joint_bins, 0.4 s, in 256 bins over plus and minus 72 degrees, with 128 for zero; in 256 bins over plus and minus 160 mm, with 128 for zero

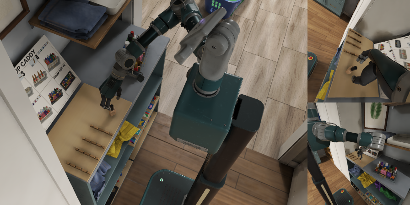R joints 74 59 -109 112 85 -29 -25, 425 -109 105, 0 0 -100, 30 95 0, 52, tips 15 13 124, 24 80 125, 6 80 126, -10 41 66, -22 39 60. Torso joints 866. Base. Camera 42 571 1321, 15 -52 -84, -93 -36 6

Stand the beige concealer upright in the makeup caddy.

129 126 126 126 134 128 121 69 128 134 128 128 123 128 128 122 128 128 128 128 128 128 128 128 128 128 128
